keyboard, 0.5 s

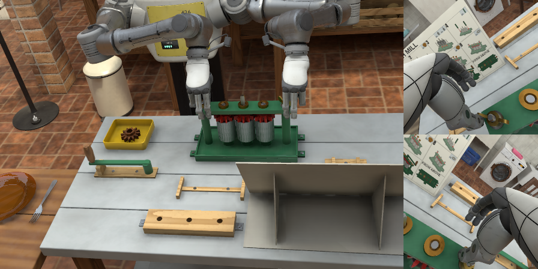R -98 816 1120, 1 100 0, -15 0 -99, 53, tips 12 12 134, 26 82 135, 7 82 135, -11 44 71. L 143 816 1079, 0 100 1, 16 -1 99, 55, tips 12 -11 134, 26 -82 136, 7 -82 135, -11 -43 72. Camera 1006, -9 63 77, 99 14 0

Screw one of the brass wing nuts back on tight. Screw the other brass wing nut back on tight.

R> a8 s4 x16 thumb 2 9 0 L> a8 s4 x15 thumb 2 -9 -1
